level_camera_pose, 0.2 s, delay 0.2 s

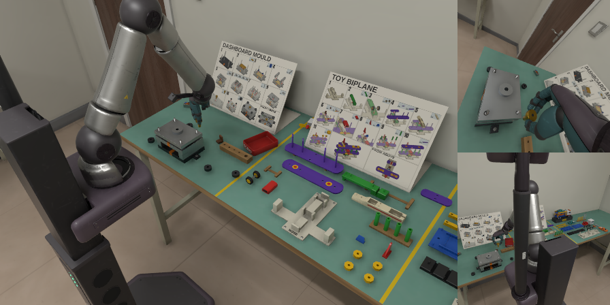R -178 776 1175, -2 100 5, -28 -5 96, 18, tips 16 29 124, 24 61 125, 6 62 126, -10 43 56, -22 42 51. Base. Camera 941, -5 63 78, 100 8 0
R456694544498600505472495596018t500500500i500500500m500500500r500500500l500500500 B500500500

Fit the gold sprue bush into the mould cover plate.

R432699552498600505472495596003t502516495i498492497m500491497l501499500
